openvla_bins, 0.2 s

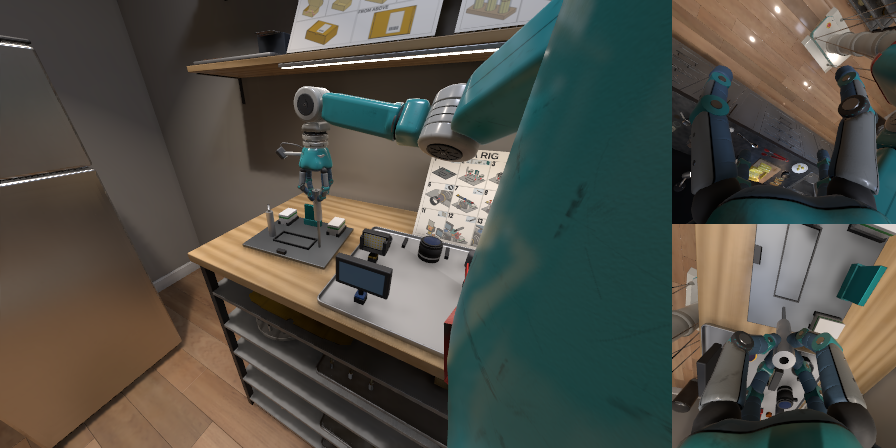R -51 -74 593, -2 88 48, 81 -27 52, 13, tips 0 -13 121, 13 0 121, 0 13 121, -14 0 121. L -447 -72 -375, 0 88 47, 57 -39 72, 126, tips 0 73 123, 73 0 123, 0 -73 123, -73 0 123. Base. Head -55 28. Camera 388, 0 -88 -47

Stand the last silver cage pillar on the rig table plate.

128 150 139 128 128 128 0 128 128 128 128 128 128 128 128 129 128 128 128 128 128 128 128 128 128 255 128 128 128 128 128 128 128 128 128 128 128 128 128 128 128 128 128
